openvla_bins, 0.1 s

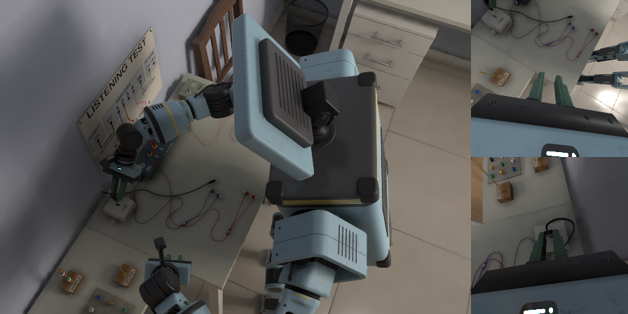R -385 125 1443, -28 90 34, -92 -35 18, 15. L -167 281 1221, 2 -9 100, 100 7 -2, 22. Base. Camera 1400, 2 -51 -86

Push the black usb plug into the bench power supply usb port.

127 131 132 128 128 128 0 128 128 128 128 128 128 50 128 128 128
